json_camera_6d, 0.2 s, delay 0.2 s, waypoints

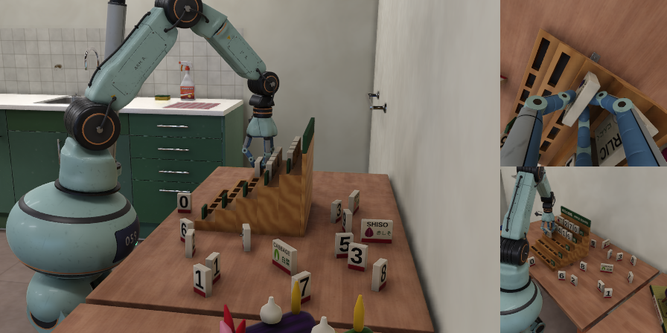R 35 -9 1638, -2 97 26, 99 6 -15, 17, tips 0 -21 146, 11 8 146, -12 7 146. Base. Camera 1333, 0 -97 -24
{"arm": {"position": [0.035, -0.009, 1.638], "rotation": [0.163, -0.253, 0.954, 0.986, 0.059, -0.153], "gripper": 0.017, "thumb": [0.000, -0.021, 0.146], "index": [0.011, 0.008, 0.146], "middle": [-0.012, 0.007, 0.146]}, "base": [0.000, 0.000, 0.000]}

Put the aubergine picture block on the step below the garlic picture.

{"arm": {"position": [0.036, -0.009, 1.637], "rotation": [0.166, -0.253, 0.953, 0.986, 0.052, -0.158], "gripper": 0.017, "thumb": [0.000, -0.021, 0.146], "index": [0.013, 0.008, 0.146], "middle": [-0.013, 0.007, 0.147]}, "base": [0.000, 0.000, 0.000]}
